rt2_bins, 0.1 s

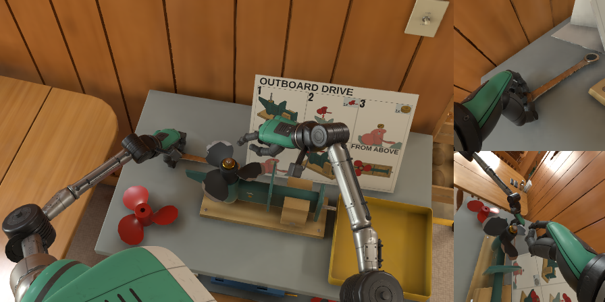R 587 6 270, 2 17 -99, 14 98 17, 0, tips 33 78 95, 29 110 121, 6 40 64, -10 38 59, -22 37 55. L 628 281 0, 6 -22 -97, -100 -7 -5, 15, tips 17 -26 106, 17 -68 107, 6 -43 75, -10 -40 66, -22 -39 60. Base. Camera -72 -208 1417, 47 22 -86, 42 -91 -1

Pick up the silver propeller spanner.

0 128 128 128 128 128 128 255 128 128 128 128 128 128 128 128 128 128 128 128 128 128 128 129 138 128 130 128 126 216 128 128 128 128 128 128 128 128 128 128 128 128 128 128 128 128 128 128
